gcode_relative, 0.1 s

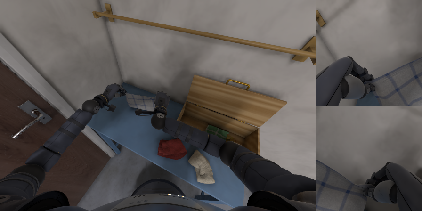R 602 -1 168, 63 5 -78, 77 -21 61, 0, tips 16 44 125, 21 57 127, 4 48 126, -13 47 122, -28 49 110. L 636 210 182, 51 -35 -78, -77 21 -60, 0, tips 14 -43 125, 22 -53 126, 4 -51 126, -13 -47 122, -28 -49 110. Base. Head 0 52. Camera 125 0 715, 61 0 -79, 0 -100 0

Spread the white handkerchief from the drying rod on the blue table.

T1 G91 G1 X-5.9 Y1.4 Z-6.3 A0.1 B0.3 C0.0 S0.2
T2 G91 G1 X-6.3 Y1.7 Z-5.6
